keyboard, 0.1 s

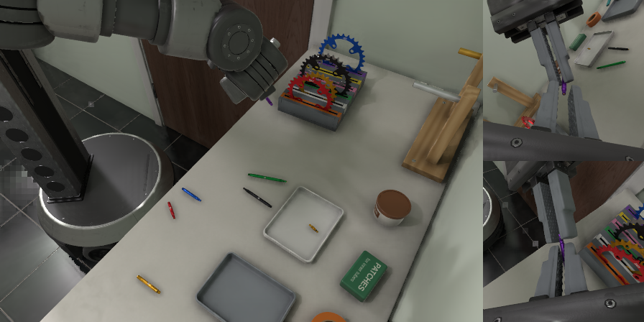R 11 453 576, 1 68 73, 83 -42 38, 5. L 0 459 607, 49 17 -85, -50 86 -12, 13. Camera 594, -2 78 63, 100 3 0

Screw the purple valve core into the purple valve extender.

R> x5 L> k1 j2 x13
